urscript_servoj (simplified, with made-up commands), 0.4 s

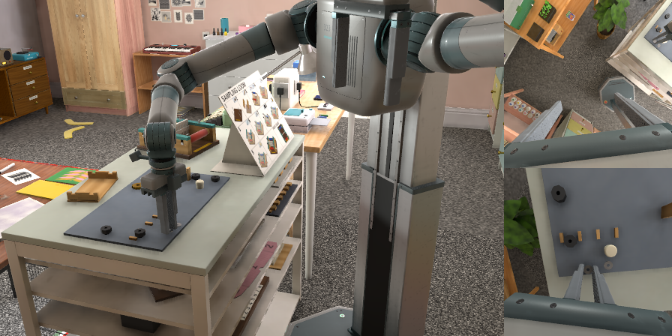R joints 68 26 -92 92 -111 79 127, 593 -107 31, 0 0 -100, -86 -52 0, 21. L joints 123 76 -85 124 -61 115 -125, 385 421 494, 0 -1 -100, 0 -100 1, 128. Torso joints 856. Base. Camera 924 1087 698, -41 -83 -38, -89 45 -2
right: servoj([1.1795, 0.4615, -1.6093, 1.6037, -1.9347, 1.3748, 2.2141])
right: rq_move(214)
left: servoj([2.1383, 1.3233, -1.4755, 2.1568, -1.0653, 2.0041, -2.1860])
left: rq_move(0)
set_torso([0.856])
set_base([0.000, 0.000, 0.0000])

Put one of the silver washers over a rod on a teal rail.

right: servoj([1.2411, 0.6715, -1.5720, 1.8327, -1.8793, 1.4401, 2.2021])
right: rq_move(255)
left: servoj([2.1397, 1.3225, -1.4749, 2.1584, -1.0634, 2.0044, -2.1833])
set_base([0.000, 0.000, 0.0001])
